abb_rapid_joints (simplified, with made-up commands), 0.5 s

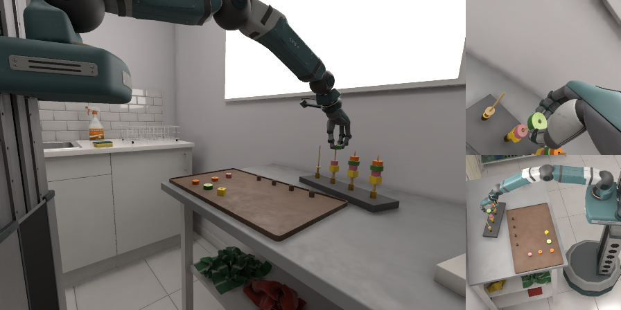R joints -3 75 47 22 0, 832 50 173, 0 0 -100, 100 5 0, 27, tips 15 26 125, 24 68 126, 7 68 126. Torso joints 845. Base. Camera 185 -549 257, 37 92 -16, 93 -37 2
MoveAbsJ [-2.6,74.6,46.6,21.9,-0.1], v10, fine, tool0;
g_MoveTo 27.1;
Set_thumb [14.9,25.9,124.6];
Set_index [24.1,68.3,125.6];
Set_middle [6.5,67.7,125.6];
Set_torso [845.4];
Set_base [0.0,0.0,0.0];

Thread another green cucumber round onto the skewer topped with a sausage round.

MoveAbsJ [-2.6,80.1,42.6,20.3,-0.1], v100, fine, tool0;
g_MoveTo 12.4;
Set_thumb [14.8,27.9,124.6];
Set_index [24.1,67.3,125.6];
Set_middle [6.5,66.7,125.6];
